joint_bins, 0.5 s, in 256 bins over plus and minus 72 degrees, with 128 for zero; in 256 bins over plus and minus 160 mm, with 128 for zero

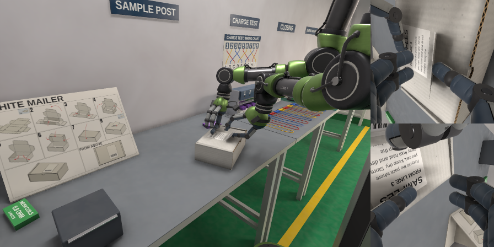R joints -6 1 84 9 -83 -81, 468 -61 109, 6 75 -66, 4 66 75, 38, tips 0 -27 145, 12 28 146, -12 27 146. L joints -57 -4 89 -4 -83 56, 376 -75 100, 70 -1 -72, -72 1 -70, 21, tips 0 8 145, 12 -30 148, -12 -30 148. Torso joints 829. Base. Camera 201 674 432, 44 -82 -37, -88 -47 0

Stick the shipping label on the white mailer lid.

128 128 129 128 128 128 117 128 127 129 128 128 128 128 128 128 118 123 134 128 126 138 41 128 128 128 128 128 128 128 128 128 128 128 128 128
